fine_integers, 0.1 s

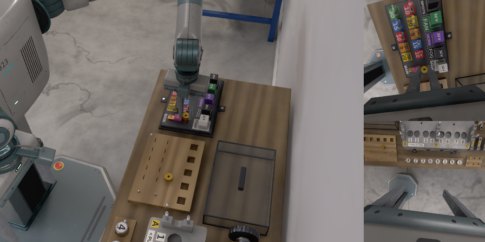R 381 -366 316, 0 0 -100, 0 -100 0, 128. L 531 190 37, 0 -1 -100, 100 6 0, 22. Camera 798 -664 1085, -20 60 -77, 95 32 0
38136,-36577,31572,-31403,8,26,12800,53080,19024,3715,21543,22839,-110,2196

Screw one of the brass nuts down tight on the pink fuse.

38192,-36541,31603,-31401,18,47,12800,53133,19155,3375,28008,14232,-58,0
